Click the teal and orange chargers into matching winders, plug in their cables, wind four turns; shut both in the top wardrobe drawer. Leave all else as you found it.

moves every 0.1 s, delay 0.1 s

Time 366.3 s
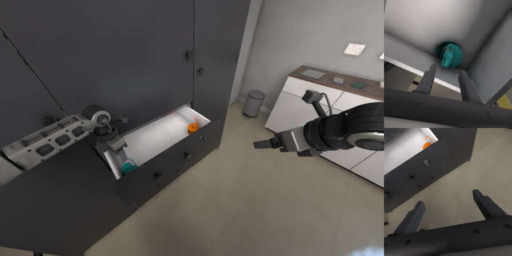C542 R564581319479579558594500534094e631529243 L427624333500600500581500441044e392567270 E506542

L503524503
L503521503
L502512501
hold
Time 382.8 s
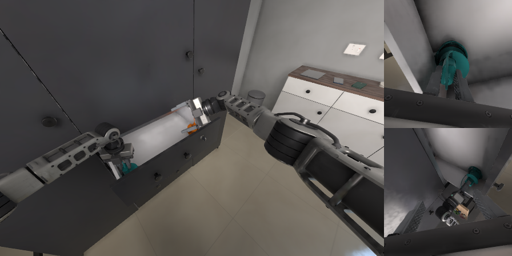C542 R486597362411546498541576449094e556556296 L427641332497600499598503522024e398578268 E506542

L500500500500499500500
L500499499500496500500
L500498499500492500500
L500497499500487500500
L501497499500484500500
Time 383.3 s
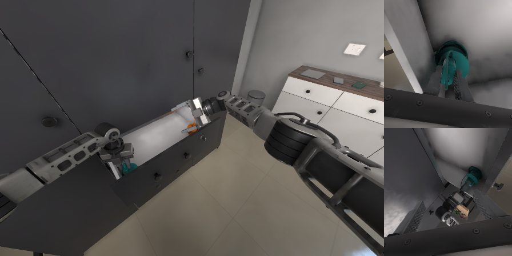C542 R486597362411546498540576449094e556556296 L427641331497600498596503528024e398578268 E506542

L501498499500483500500
L500499499500482500500
L500500499500482500500
L500500499500482500500
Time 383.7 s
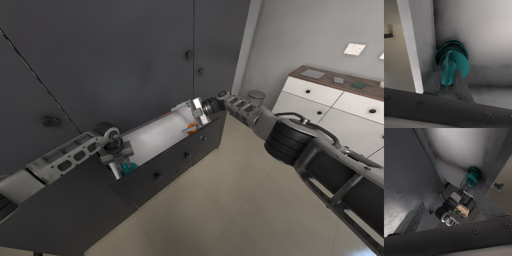C542 R486597362411546498540576449094e556556296 L427640331498600498586503551024e398579267 E506542

L500499499500482500500
L500499499500482500500
L501500499500483500500
L501500499500483500500
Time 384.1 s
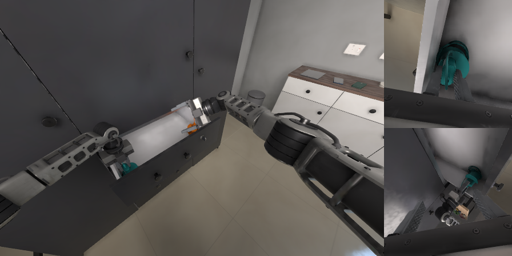C542 R486597362411546498540576449094e556556296 L427640331498600497569503573024e399580266 E506542

L501499499500482500500
L501499499500482500500
L501499499500482500500
L501499499500482500500
